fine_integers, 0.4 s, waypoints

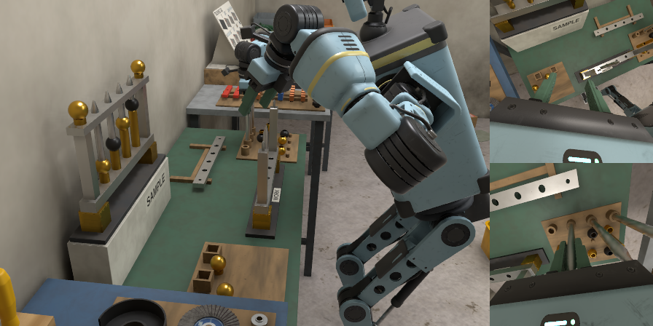R 489 -319 153, -1 -1 -100, 1 -100 1, 16. L 381 339 396, 41 -29 -86, -57 -82 0, 56. Base. Camera 264 1279 718, 13 -89 -44, -99 -15 0
48859,-31931,15260,31352,153,-100,1553,38059,33875,39563,27575,-8590,7408,5596,0,0,0

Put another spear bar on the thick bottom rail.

48859,-31931,21260,31334,198,93,7,38014,33934,39603,27640,-8461,7380,5596,-1,11,0
